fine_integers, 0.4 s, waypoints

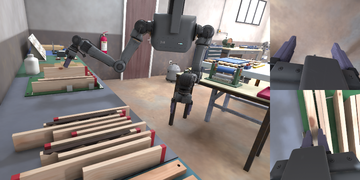R 205 -791 193, 25 -40 -88, -85 -53 0, 17. L 460 53 26, 0 0 -100, 0 -100 0, 94. Base. Camera 1372 -202 489, -93 -4 -35, -7 99 7
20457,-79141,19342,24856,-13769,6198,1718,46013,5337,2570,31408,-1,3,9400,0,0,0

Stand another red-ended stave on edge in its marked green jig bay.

6579,-83925,19250,24809,-13780,6159,30,46016,5326,2568,31415,0,2,9400,-19,-6,-3
